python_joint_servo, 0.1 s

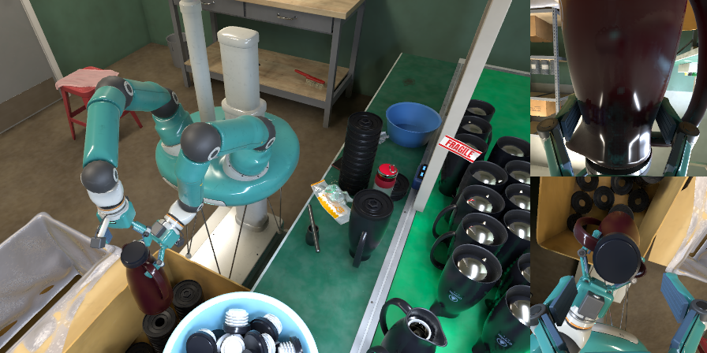R joints -33 57 59 -17 75 -165, 541 79 236, 1 0 -100, 41 -91 0, 96. L joints -9 54 137 6 -78 -20, 546 79 130, 92 -17 -35, 18 98 0, 83. Torso joints 490. Camera 862 682 1011, -63 -36 -69, -49 87 -2
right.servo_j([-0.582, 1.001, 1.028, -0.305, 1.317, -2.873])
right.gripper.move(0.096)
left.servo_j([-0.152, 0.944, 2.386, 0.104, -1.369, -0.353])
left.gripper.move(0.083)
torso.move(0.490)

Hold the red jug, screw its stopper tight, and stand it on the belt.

right.servo_j([-0.572, 1.019, 1.102, -0.315, 1.229, -2.878])
left.servo_j([-0.153, 0.942, 2.389, 0.105, -1.371, -0.353])
left.gripper.move(0.073)
